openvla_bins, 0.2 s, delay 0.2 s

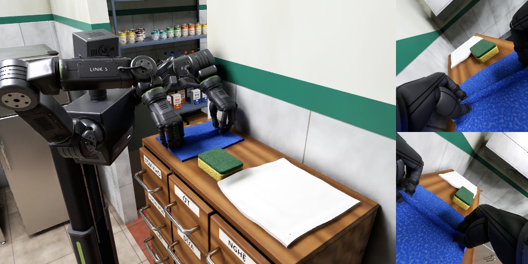R -53 27 774, 17 87 46, 52 32 -79, 2, tips 13 29 105, 17 45 106, 3 43 106, -10 39 102, -23 40 92. L 66 -6 839, 2 94 34, -67 -24 70, 3, tips 13 -26 105, 18 -42 105, 3 -42 105, -10 -38 102, -23 -40 92. Camera 382, -2 -90 -44

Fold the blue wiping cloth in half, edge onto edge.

127 126 127 128 128 128 0 128 128 128 128 128 128 128 128 128 128 128 128 128 128 128 127 125 128 127 128 127 0 128 128 128 128 128 128 128 128 128 128 128 128 128 128 128
